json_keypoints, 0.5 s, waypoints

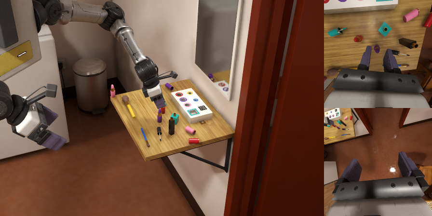R 505 -226 1319, 38 56 -74, 80 -59 -4, 94. L 389 481 944, 27 22 -94, 64 -77 0, 33. Base. Camera 1188 -824 2016, -42 69 -58, 85 52 1
{"right": {"points": [459.8, -293.3, 1407.3, 459.5, -192.1, 1321.4, 551.1, -259.8, 1316.9]}, "left": {"points": [357.2, 454.8, 1056.4, 405.9, 460.6, 943.7, 372.1, 501.6, 943.7]}, "base": [0.0, 0.0, 0.000]}

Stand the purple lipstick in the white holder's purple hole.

{"right": {"points": [459.7, -293.5, 1407.4, 459.4, -192.3, 1321.4, 551.0, -260.0, 1316.9]}, "left": {"points": [360.4, 456.7, 994.0, 409.2, 462.6, 881.3, 375.4, 503.6, 881.4]}}
